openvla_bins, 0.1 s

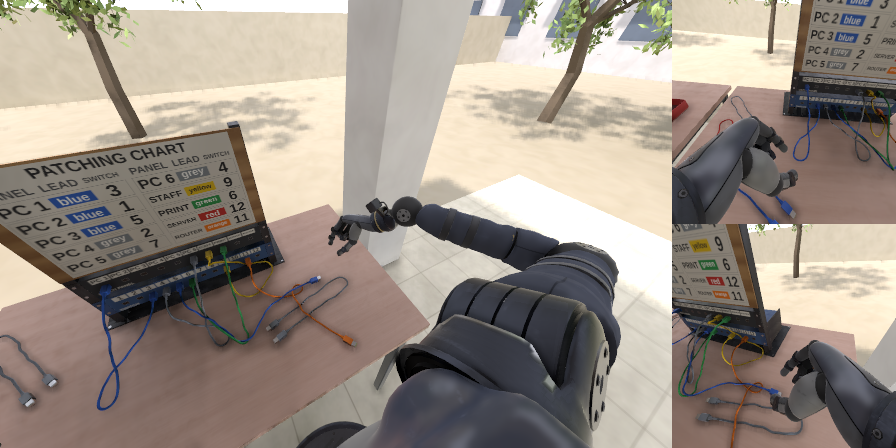R 0 64 644, -54 80 26, -53 -57 63, 18, tips 15 24 124, 15 70 125, 7 43 74, -10 40 66, -21 39 60. L -510 352 324, 43 25 87, 74 44 -50, 17, tips 15 -24 124, 15 -69 126, 6 -44 74, -10 -41 66, -21 -39 60. Base. Head -40 42. Camera 1472, 0 -74 -67

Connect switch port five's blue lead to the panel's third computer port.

128 128 128 128 128 128 47 128 128 128 128 128 128 128 128 128 128 128 128 128 128 128 128 128 128 128 128 128 46 128 128 128 128 128 128 128 128 128 128 128 128 128 128 128 128 128 119 128 128
